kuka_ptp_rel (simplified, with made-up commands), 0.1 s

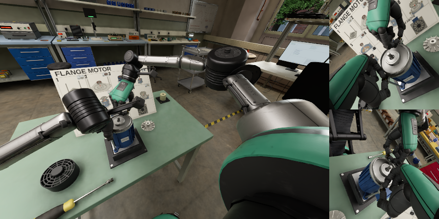R joints -68 146 68 70 144 -83 -95, 522 -131 163, -1 1 -100, -54 84 1, 1, tips 18 34 107, 19 56 107, 6 43 74, -10 40 66, -21 39 59. L joints 76 18 -70 117 36 -108 78, 438 -42 162, 1 0 -100, -100 1 -1, 0, tips 17 -36 107, 18 -57 109, 6 -43 73, -10 -40 66, -22 -39 60. Torso joints 230. Base. Head -33 32. Camera 137 -50 492, 62 -47 -63, -55 -83 8

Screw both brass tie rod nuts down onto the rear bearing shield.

R: PTP_REL {A1 0.12, A2 -0.32, A3 -0.11, A4 0.39, A5 -0.01, A6 0.58, A7 0.61}
R: SET_index({index_x 0.2, index_y -1.0, index_z 0.0})
L: PTP_REL {A1 -0.14, A2 0.35, A3 0.01, A4 0.28, A5 -0.02, A6 0.72, A7 -0.49}
L: SET_thumb({thumb_x 0.9, thumb_y -2.2, thumb_z -0.7})
L: SET_index({index_x 1.0, index_y 3.3, index_z -1.6})
L: SET_middle({middle_x 0.2, middle_y -0.7, middle_z -1.4})
L: SET_ring({ring_x 0.0, ring_y 0.1, ring_z -1.2})
L: SET_little({little_x -0.2, little_y 0.0, little_z -1.1})
